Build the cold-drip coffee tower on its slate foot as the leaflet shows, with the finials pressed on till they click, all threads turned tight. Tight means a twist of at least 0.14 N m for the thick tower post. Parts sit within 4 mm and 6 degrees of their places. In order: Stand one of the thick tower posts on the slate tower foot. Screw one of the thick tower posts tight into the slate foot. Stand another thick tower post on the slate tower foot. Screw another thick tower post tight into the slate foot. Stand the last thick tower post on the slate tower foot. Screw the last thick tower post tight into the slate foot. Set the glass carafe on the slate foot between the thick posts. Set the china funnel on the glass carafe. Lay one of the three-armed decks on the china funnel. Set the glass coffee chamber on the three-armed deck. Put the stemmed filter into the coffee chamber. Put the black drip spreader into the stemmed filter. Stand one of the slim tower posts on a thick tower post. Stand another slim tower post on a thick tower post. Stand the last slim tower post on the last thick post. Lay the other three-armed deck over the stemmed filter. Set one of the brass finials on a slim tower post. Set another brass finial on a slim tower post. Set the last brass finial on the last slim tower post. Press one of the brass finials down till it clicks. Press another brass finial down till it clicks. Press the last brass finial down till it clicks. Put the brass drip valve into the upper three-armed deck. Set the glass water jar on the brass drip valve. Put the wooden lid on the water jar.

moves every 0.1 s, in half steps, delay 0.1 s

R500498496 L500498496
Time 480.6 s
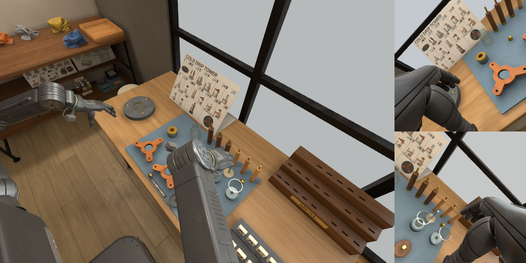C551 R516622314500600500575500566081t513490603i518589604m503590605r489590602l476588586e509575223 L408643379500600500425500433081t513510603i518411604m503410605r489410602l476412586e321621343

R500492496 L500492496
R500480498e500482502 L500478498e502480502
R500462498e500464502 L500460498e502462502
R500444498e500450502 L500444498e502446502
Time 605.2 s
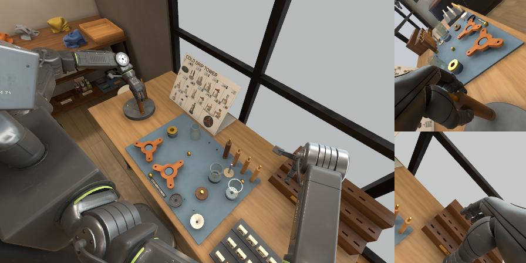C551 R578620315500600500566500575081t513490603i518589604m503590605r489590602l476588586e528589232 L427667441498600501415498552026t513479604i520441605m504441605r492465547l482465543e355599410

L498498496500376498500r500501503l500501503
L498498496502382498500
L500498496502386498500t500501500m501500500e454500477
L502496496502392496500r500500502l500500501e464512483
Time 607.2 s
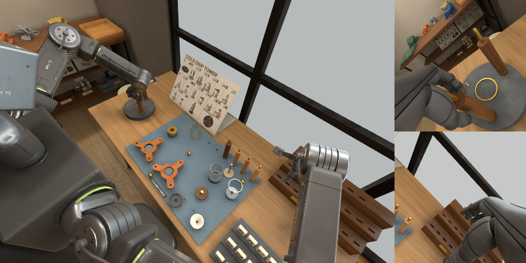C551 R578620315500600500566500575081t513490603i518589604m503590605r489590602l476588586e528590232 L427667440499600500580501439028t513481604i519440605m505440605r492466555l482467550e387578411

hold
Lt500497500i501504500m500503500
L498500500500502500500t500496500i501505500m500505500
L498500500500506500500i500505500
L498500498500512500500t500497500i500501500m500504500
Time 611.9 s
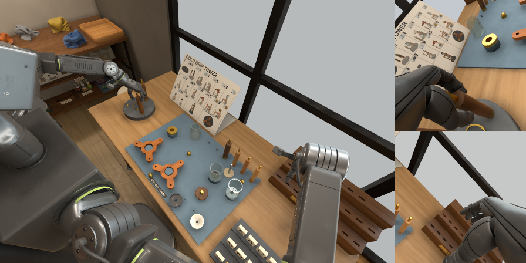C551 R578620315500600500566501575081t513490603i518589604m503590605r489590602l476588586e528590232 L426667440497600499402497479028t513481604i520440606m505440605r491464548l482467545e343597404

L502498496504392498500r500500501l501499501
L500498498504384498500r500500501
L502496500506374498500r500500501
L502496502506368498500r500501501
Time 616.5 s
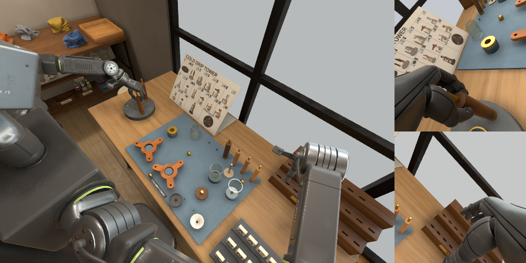C551 R578620315500600500566500575081t513490603i518589604m503590605r489590602l476588586e528589232 L427667441499600501400499508018t514475604i521445605m506445605r491465547l482465543e346599406

L498498496498538500500
L498498496498538500500
L498498496500538500500
L498498496500538500500
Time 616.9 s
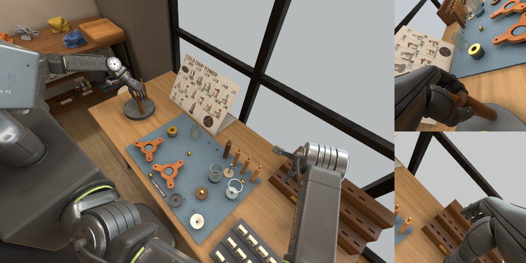C551 R578620315500600500566500575081t513490603i518589604m503590605r489590602l476588586e528589232 L427667441500600500405500531018t516476604i521445605m506446605r491465547l482465543e350600408

L496498494500538502500t499474490i497516495m499512495r500499500
L496498494498534502500
L496498494498526502500
L496498496500520500500t497475490
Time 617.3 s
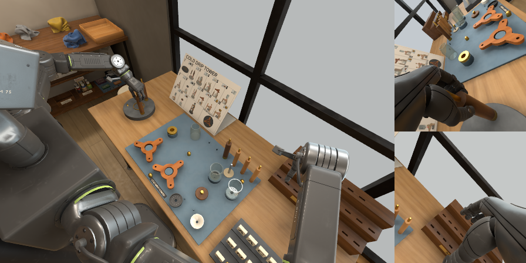C551 R578620315500600500566500575081t513490603i518589604m503590605r489590602l476588586e528589232 L427667441500600500414500550017t517475604i520444606m504447605r491464547l482465543e354601410

L496498496500516500500
L496498496500514502500
L496498496500512502500t495475490
L496498496500512502500
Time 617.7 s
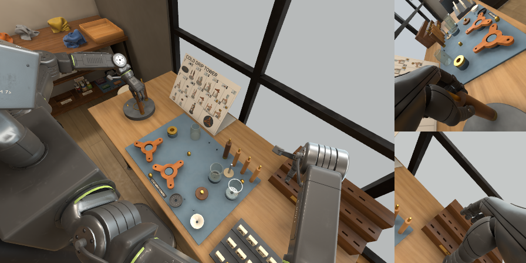C551 R578620315500600500566500575081t513490603i518589604m503590605r489590602l476588586e528589232 L427667441500600500419500558017t518475604i520444606m504447605r491464547l482465543e356601410

L496498496498514502500
L496498496498514502500t494475490
L498498498500498500500
Lt493476490i497517494
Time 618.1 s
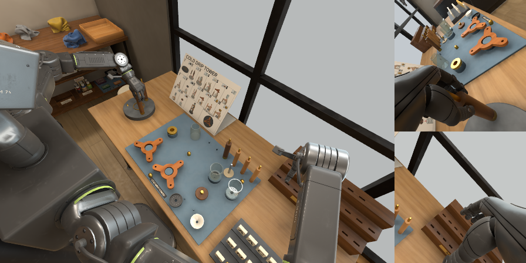C551 R578620315500600500566500575081t513490603i518589604m503590605r489590602l476588586e528589232 L427667441500600500423500564017t517475604i521444606m503447605r491464547l482465543e358602411

L498498498502492500500
L498498498t493476490
hold
Lt496484495i499511497m501508497
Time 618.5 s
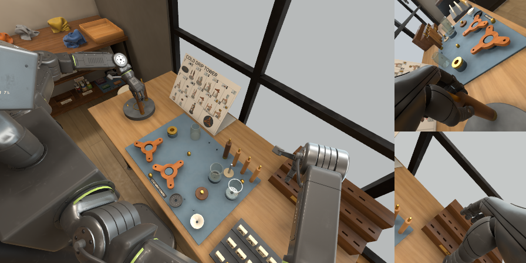C551 R578620315500600500566500575081t513490603i518589604m503590605r489590602l476588586e528589232 L427667441500600501420499560017t516475604i520444606m504447605r491464547l482465543e357602411

L498498498500502500500t499496499i500503499m500502499
Lt500501500i500499500m500499500
Lt500501500i500498500m500498500
L498490498t499502500i500498500m500498500
L498472498t499502500i500498500m500498500
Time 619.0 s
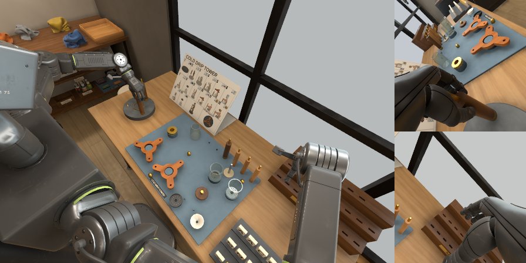C551 R578620315500600500566500575081t513490603i518589604m503590605r489590602l476588586e528589232 L427667441500600501421499561022t517477605i520442606m503444606r491464547l482465543e357602411

L500450498t498507500i499495500m500493500r500500501l500500501
L502432496t498508500i500493500m501491500r500500503l500501503
L510422490500498500500t497507500m501493500r500501503
L534418478500492500500t498503500i500498500m501497500r500502505l501501504e500470498
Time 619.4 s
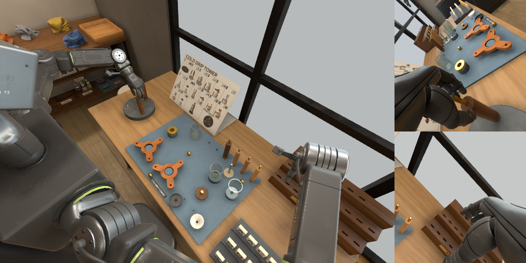C551 R578620315500600500566500575081t513490603i518589604m503590605r489590602l476588586e528589232 L427658441500600501421499561035t515484605i520436606m504437606r491464549l482466545e355599410

L561418461500486500500t498501500l501501503e514466504
L585430447498482500500m501500500r500500503l501501503e528468508
L599444437498478500500r500500502e536472509
L605458431500478500500r500500502e546474511
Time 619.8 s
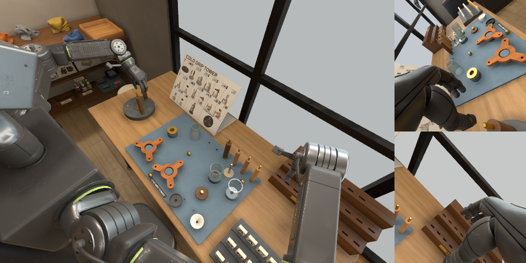C551 R578620315500600500566500575081t513490603i518589604m503590605r489590602l476588586e528589232 L438645434499600501416499554038t513486605i520435606m505435606r491466554l482467549e359593411

L607466428500476498500l500500501e552476511
L609472428500476498500e564474511
L611478428500476498500e572472509
L611482428500478498500e582468507
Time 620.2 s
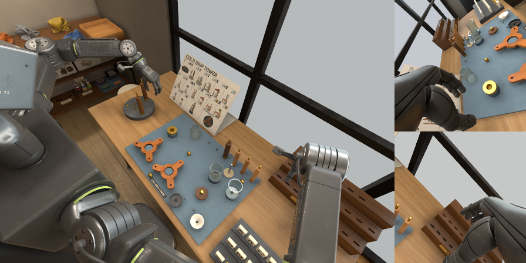C551 R578620315500600500566500575081t513490603i518589604m503590605r489590602l476588586e528589232 L460639421499600501408498540038t513486605i520435606m505435606r491466555l482467550e369588413

L611488428500478498500e590466503
L611492428500476498500e596464497
L613494428500476498500e604466491
L613498426500476498500e610466482
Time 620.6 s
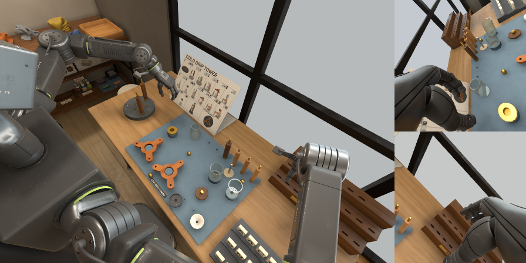C551 R578620315500600500566500575081t513490603i518589604m503590605r489590602l476588586e528589232 L480637408498600501404498527038t513486605i520435606m505435606r491466555l482467550e385582413

L613502428500476496500e614468474
L611506428500476496500e618470464
L611510428502476498500
L611512428502476498500
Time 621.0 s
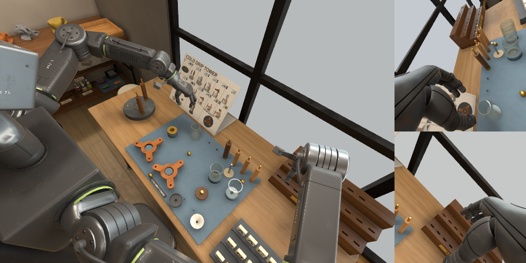C551 R578620315500600500566500575081t513490603i518589604m503590605r489590602l476588586e528589232 L498638398499600500401499514038t513486605i520435606m505435606r491466555l482467550e405576407

L611516428502476498500
L611522430500476496500
L609526430500476496500
L609530430502476498500
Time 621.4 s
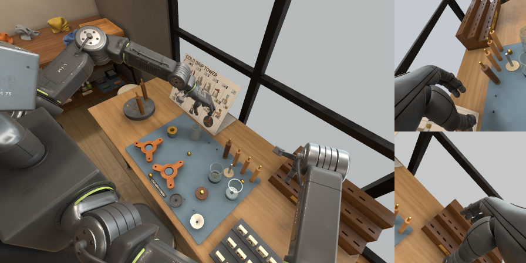C551 R578620315500600500566500575081t513490603i518589604m503590605r489590602l476588586e528589232 L517641385499600500400499500038t513486605i520435606m505435606r491466555l482467550e426576396

L607536432502476498500e607558420
L601546435502478498500e597586423
L587556443500480496500e583600427
L561560459500484496500e557594441
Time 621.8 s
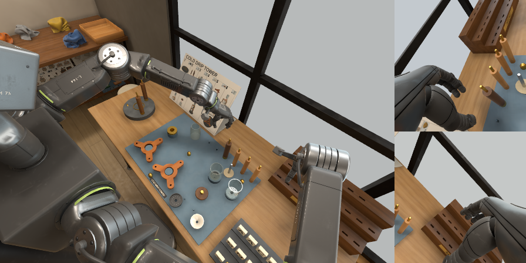C551 R578620315500600500566500575081t513490603i518589604m503590605r489590602l476588586e528589232 L538649373498600500401498485038t513486605i520435606m505435606r491466555l482467550e443588383

L536554477e533574460
L514536490502496498500e520548476
hold
hold
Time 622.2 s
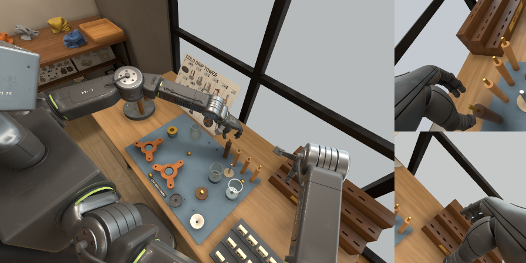C551 R578620315500600500566500575081t513490603i518589604m503590605r489590602l476588586e528589232 L543656370499600500402499481038t513486605i520435606m505435606r491466555l482467550e447598378

hold
L498516504500498500500
Re502500502 L498536508e504540494
L498556506e504562490
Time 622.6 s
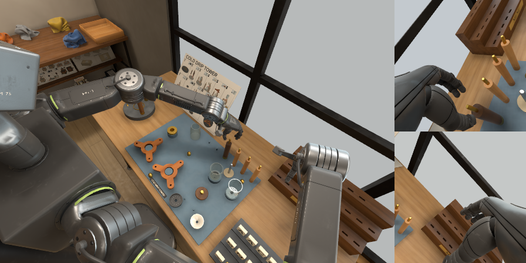C551 R578620315500600500566500575081t513490603i518589604m503590605r489590602l476588586e528589232 L543658370499600501402499481038t513486605i520435606m505435606r491466555l482467550e447600378

L496568504e498572490
L496566500e500568484
L494556500e502560484
L496534500
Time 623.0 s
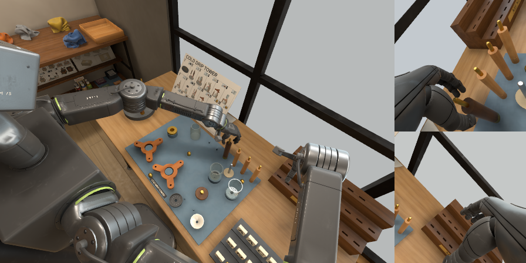C551 R578620315500600500566500575081t513490603i518589604m503590605r489590602l476588586e528589232 L544670371499600500402499480038t513486605i520435606m505435606r491466555l482467550e447611376

L496516500500498498500
hold
hold
hold
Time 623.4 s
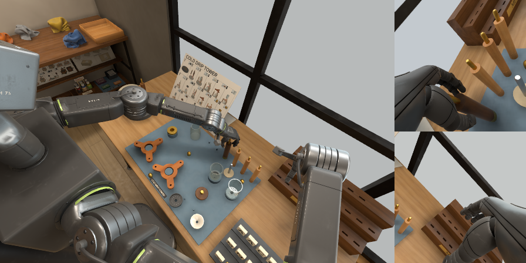C551 R578620315500600500566500575081t513490603i518589604m503590605r489590602l476588586e528589232 L544672371500600500402500480038t513486605i520435606m505435606r491466555l482467550e447614376

hold
hold
hold
L494496500
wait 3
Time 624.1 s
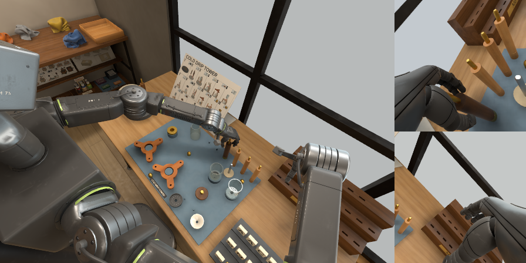C551 R578620315500600500566500575081t513490603i518589604m503590605r489590602l476588586e528589232 L543672371500600500402500479038t513486605i520435606m505435606r491466555l482467550e447613376

L496498498
hold
Lt500495500i500507500m500506500
hold
Lt500494500i500508500m500506500
Lt500495499i500508499m500506499
Lt500495500i500508500m500506500
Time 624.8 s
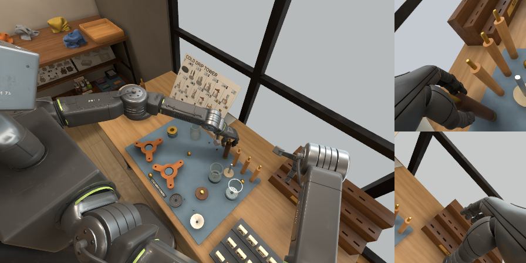C551 R578620315500600500566500575081t513490603i518589604m503590605r489590602l476588586e528589232 L543672371500600500402500480026t513481605i520443606m505442606r491466555l482467550e447613376

Lt500496500i500507499m500505500
Lt500501500i500501499m500505500
Lt500494499i499504499m500502499
Lt501487497i499506498m500503498r500500498l500500498
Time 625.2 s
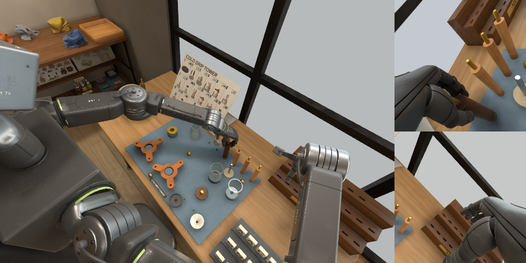C551 R578620315500600500566500575081t513490603i518589604m503590605r489590602l476588586e528589232 L543672371500600500402500480022t513481605i520447606m505447606r491466555l482467550e447613376

Lt501484496i499507498m500503498l501500498
Lt501488497r500500498
Lr500500498l501499498
L496486500t502490497r500500498l501500498
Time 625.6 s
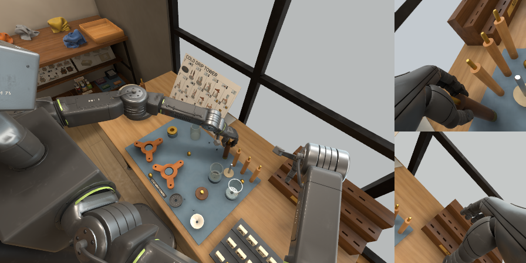C551 R578620315500600500566500575081t513490603i518589604m503590605r489590602l476588586e528589232 L543672371500600500402500480019t512478604i520447606m505446605r491466553l483467548e447613376

L496468500r500500498l500500498e500496502
L492440500500502500500e496482514
L486414498500504500500t501489497m500505498r500500498l500500498
L468398498500508500500t501488497r500500498
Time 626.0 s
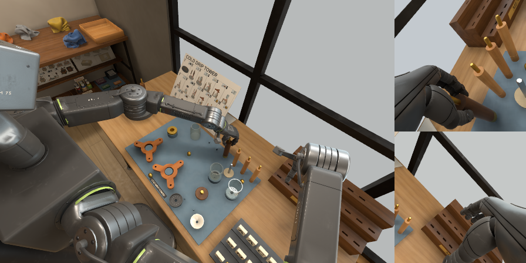C551 R578620315500600500566500575081t513490603i518589604m503590605r489590602l476588586e528590232 L543666371500600500402500480020t513479604i520447606m505446605r492466551l482467546e446610379

L444396497500510500500t502486497i498508498m499506498r500500498l500499498
L420402499500512500500t502485496i498509497m499506497r500499498
L400414497498514502500
L390422498498516502500l500499499
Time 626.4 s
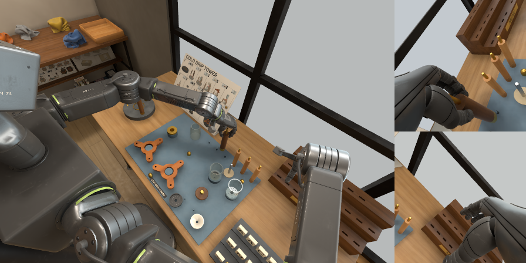C551 R578620315500600500566500575081t513490603i518589604m503590605r489590602l476588586e528590232 L534649370500600501401500486019t513478604i520447606m505446605r492465548l482466544e436602392

L386430496498518502500
L394446495498516502500r500499499e425472557
L408470497498514502500e433478545
L430500497498510504500e450494531
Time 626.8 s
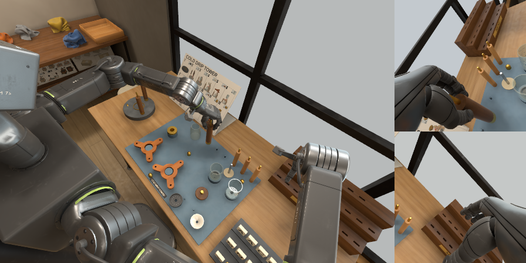C551 R578620315500600500566500575081t513490603i518589604m503590605r489590602l476588586e528590232 L515638370501600500400501495019t513478604i520448606m505447605r492465548l482465543e422597403

L454528499500508504500
L476536498
hold
hold
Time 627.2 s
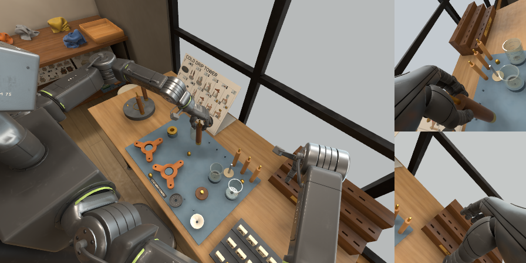C551 R578620315500600500566500575081t513490603i518589604m503590605r489590602l476588586e528590232 L508642370499600501400499500019t513478604i520448606m505447605r492464547l482465543e418599405

hold
L496498500
L496498500
B500503499
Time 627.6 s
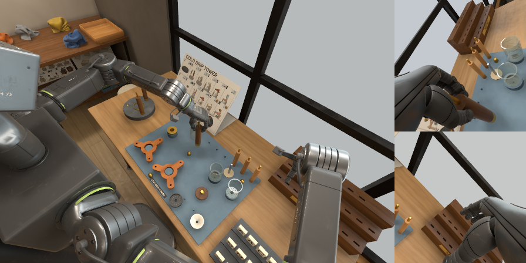C551 R578620315500600500566500575081t513490603i518589604m503590605r489590602l476588586e528590232 L508642370499600500400499500019t513478604i520448606m505447605r492464547l482465543e418599405

B501511498
B502522495
B502534492
L490498506498500498500 B503545490
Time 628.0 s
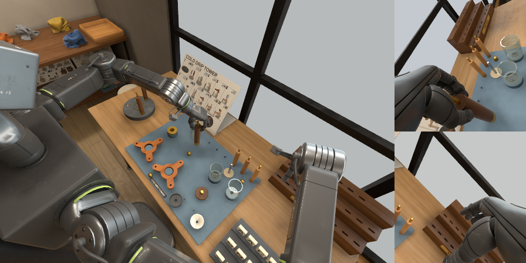C551 R575620317499600500567500575081t513490603i518589604m503590605r489590602l476588586e521590237 L505643372498600501400498501019t513478604i520448606m505447605r492464547l482465543e413599412

B504554488
B504560486
B504564485
B505566485
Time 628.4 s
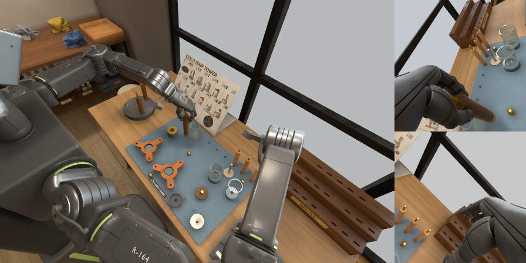C551 R556620330500600500570500572081t513490603i518589604m503590605r489590602l476588586e501590250 L489643388499600500400499505019t513478604i520448606m505447605r492464547l482465543e401600429

B505566486
B505563486
B504558487
B504550489
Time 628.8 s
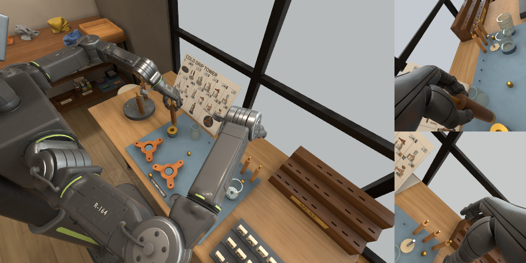C551 R541619342500600500572500569081t513490603i518589604m503590605r489590602l476588586e481590266 L475643403499600500400499509019t513478604i520448606m505447605r492464547l482465543e388600448

B503541491
B502531493
B501519495
Lt501485496m500505499 B501508498
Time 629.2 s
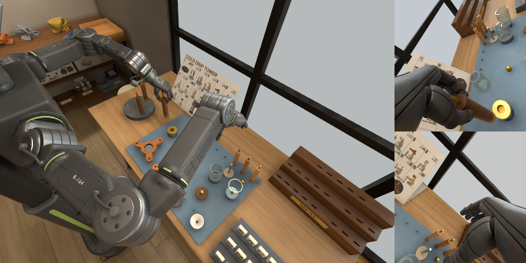C551 R530619350500600500574500567081t513490603i518589604m503590605r489590602l476588586e471590274 L467643413499600500401499511019t513478604i520448606m505447605r492464547l482465543e382600459

hold
hold
hold
hold
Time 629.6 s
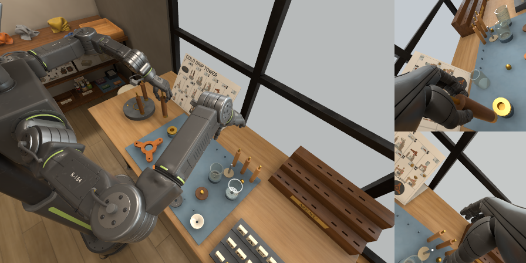C551 R531620350499600500574500567081t513490603i518589604m503590605r489590602l476588586e470590274 L467643413499600500401499511019t512478604i520448606m505446605r492464547l482465543e382600459

hold
hold
hold
L498494500
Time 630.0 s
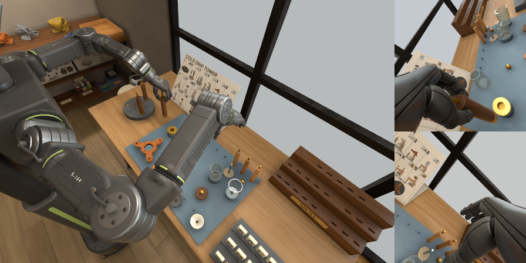C551 R530620350500600500574500567081t513490603i518589604m503590605r489590602l476588586e471590274 L467643413499600500401499511019t512478604i520448606m505446605r492464547l482465543e382600459

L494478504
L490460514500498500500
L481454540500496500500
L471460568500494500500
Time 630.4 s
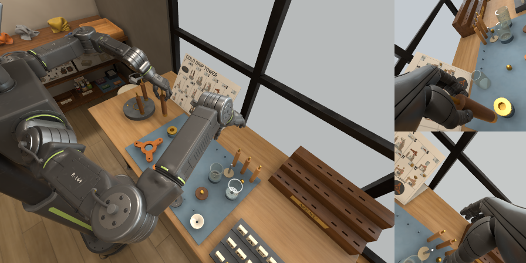C551 R530620350500600500574500567081t513490603i518589604m503590605r489590602l476588586e470590274 L466639414499600500401499511019t512478604i520448606m505446605r492464547l482465543e380597460

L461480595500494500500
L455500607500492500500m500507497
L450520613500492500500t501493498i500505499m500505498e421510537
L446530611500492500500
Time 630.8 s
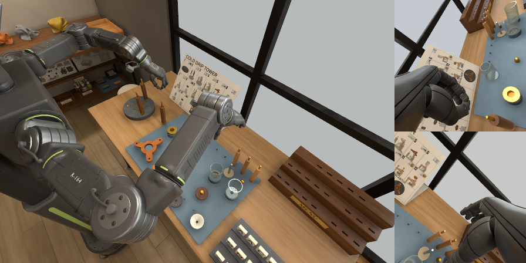C551 R530620350500600500574500567081t513490603i518589604m503590605r489590602l476588586e471590274 L460636430499600500400499507000t514465601i518456603m505452603r492464547l482465543e368598467

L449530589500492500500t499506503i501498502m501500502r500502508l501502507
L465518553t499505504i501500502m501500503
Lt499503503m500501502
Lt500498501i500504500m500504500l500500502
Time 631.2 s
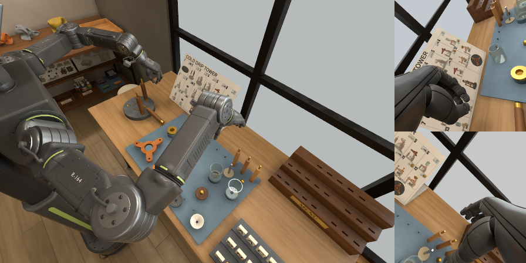C551 R530620350500600500574500567081t513490603i518589604m503590605r489590602l476588586e471590274 L453640444499600499400500503003t512470604i520455606m505453605r492466555l482467550e358600470

Lt500495500i500503500m500505500
L498494500500498500500t500503500i500493500m500495500
L496476500500494500500t500510500i500487500m500488500
L492468498500488498500t500516500i500484500m500482500
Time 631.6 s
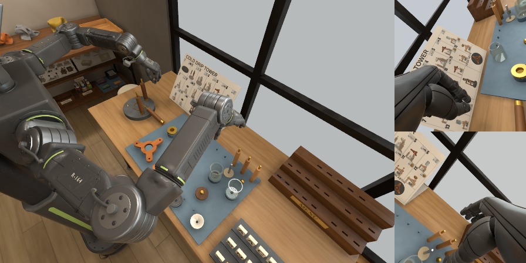C551 R530620350500600500574500567081t513490603i518589604m503590605r489590602l476588586e471590274 L453640444499600500400499502002t513468605i520455606m505454605r492466555l482467550e358599470

L486484492500478498500t500518500i500483500m500482500
L480516490500468500500i500487500
L478552488500460500500t500507500
L478578488500456500500
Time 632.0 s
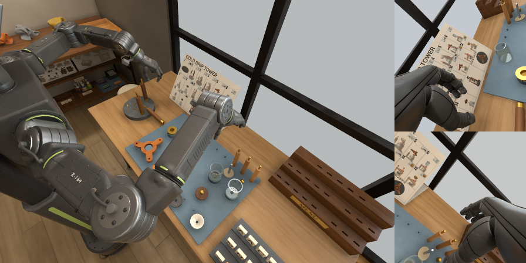C551 R530620350500600500574500567081t513490603i518589604m503590605r489590602l476588586e471590274 L451639443500600499401500488039t512487605i520435606m505434605r492466555l482467550e358599470

L482592486500456500500
L484596484502456500500e522542492
L488596482502454500500e530544488
L490596480502454500500e540534483
